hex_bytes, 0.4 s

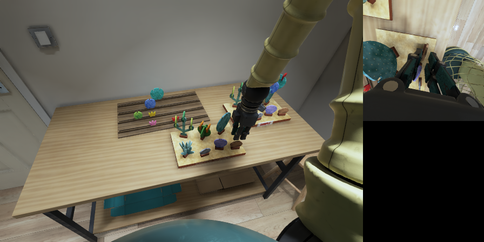R 246 578 494, -1 100 1, 9 1 -100, 18. Base. Camera 700, 0 71 70, 100 0 0

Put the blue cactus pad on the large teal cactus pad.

5745D65878008137ABC53800800800
